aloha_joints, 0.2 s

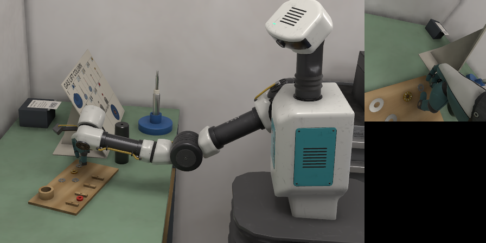R joints 56 2 49 -31 -81 61, 671 -342 826, 0 0 -100, 46 -89 0, 19, tips 16 23 106, 17 70 108, 6 44 74, -10 40 66, -22 39 59. Torso joints 271. Base. Camera 282 1217 1692, 3 -91 -41, -100 -6 5
[0.977, 0.040, 0.855, -0.533, -1.411, 1.062, 0.19, 0.016, 0.023, 0.106, 0.017, 0.070, 0.108, 0.006, 0.044, 0.074, -0.010, 0.040, 0.066, -0.022, 0.039, 0.059, 0.271, 0.000, 0.000, 0.000]

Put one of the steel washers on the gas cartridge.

[0.968, 0.042, 0.815, -0.536, -1.367, 1.087, 0.19, 0.016, 0.023, 0.106, 0.017, 0.071, 0.108, 0.006, 0.044, 0.075, -0.010, 0.040, 0.066, -0.021, 0.039, 0.059, 0.271, 0.000, 0.000, 0.000]
